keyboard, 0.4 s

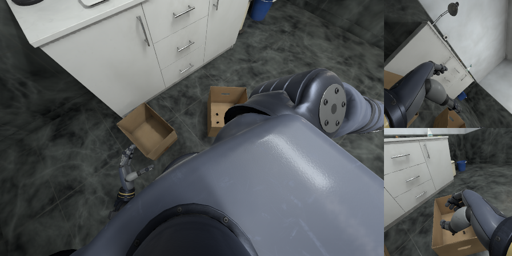R 268 695 360, -62 63 47, 49 -16 86, 38, tips 15 20 124, 21 73 125, 4 73 125, -12 75 122, -28 77 109. L -212 546 81, 70 -8 71, 70 24 -67, 96, tips 15 12 123, 21 -106 124, 4 -106 125, -13 -107 122, -28 -104 102. Camera 1169, 0 93 36, 100 0 0

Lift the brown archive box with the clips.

R> d30 f27 s1 k2 q5 l15
